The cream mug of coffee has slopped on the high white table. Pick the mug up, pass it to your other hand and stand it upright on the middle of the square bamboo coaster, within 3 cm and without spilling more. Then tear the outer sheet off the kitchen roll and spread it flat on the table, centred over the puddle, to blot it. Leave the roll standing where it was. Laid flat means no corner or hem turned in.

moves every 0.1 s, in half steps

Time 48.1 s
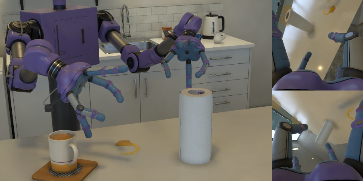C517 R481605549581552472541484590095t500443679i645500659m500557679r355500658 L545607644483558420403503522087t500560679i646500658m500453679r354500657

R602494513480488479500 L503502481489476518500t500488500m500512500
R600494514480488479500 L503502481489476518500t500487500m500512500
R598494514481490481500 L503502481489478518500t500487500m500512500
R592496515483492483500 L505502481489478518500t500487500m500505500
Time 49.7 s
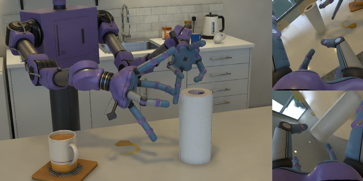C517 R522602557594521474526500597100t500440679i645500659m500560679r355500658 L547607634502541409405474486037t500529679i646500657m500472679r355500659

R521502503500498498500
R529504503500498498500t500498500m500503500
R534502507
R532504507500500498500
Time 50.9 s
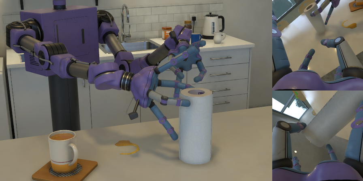C517 R538603561594519472528500596107t500437679i645500659m500564679r355500658 L547607634502541409405474486037t500529679i646500657m500472679r355500659

R504500501500502500500
hold
R500502500
hold
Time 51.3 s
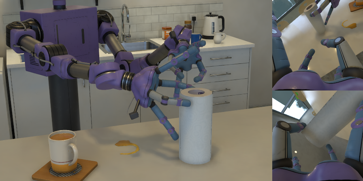C517 R538603561594519472529500596107t500437679i645500659m500564679r355500658 L547607634502541409405474486037t500529679i646500657m500472679r355500659

R498500500t500506500m500494500
R494500501500498502500t500512500m500488500
R488500502500496502500t500512500m500488500
R486498502500494502500t500512500m500488500
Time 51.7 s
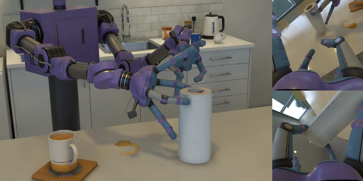C517 R537602561594520473527500596088t500446679i645500659m500555679r355500658 L547607634502541409405474486037t500529679i646500657m500472679r355500659

R488502500500494502500t500512500m500488500
R488500500500496502500t500502499m500495499
R488500502500496502500t500514495i499500500m500479493r501500501
R488500502502496502500t500526490i496500503m500462485r505500504
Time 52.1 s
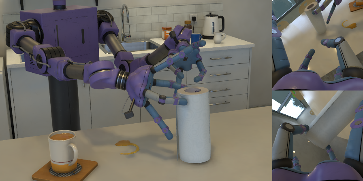C517 R534602562595521477524500597087t500447679i642500661m499554680r355500659 L547607634502541409405474486037t500529679i646500657m500472679r355500659

R490498502502494502500t500536486i493500506m501452478r508500507
R488500502500494502500i493500505r509500507
R488500502500496502500i494500504r508500506
R488500500501498504500i495500504r508500506
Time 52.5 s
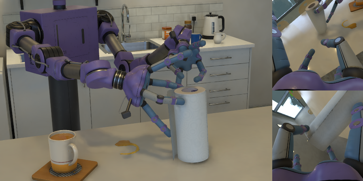C517 R532602562595523480521500598085t500449679i632500668m499554679r365500667 L547607634502541409405474486037t500529679i646500657m500472679r355500659

R490500500501496504500i492500505r508500505
R490500500t500534486i492500505r508500505
R488500500501498504500i495500503r505500503
R488498502501498504500i496500502r506500503
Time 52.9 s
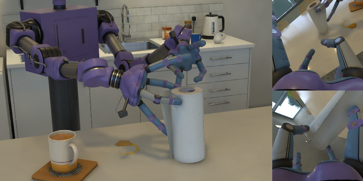C517 R530602562595525481519500598085t500449679i625500673m499554679r373500672 L547607634502541409405474486037t500529679i646500657m500472679r355500659

R490498502501496504500i497500502r505500503
R492498501i497500502r505500502
R492498501500496502500i497500501r504500502
R490500504501496504500i499500500
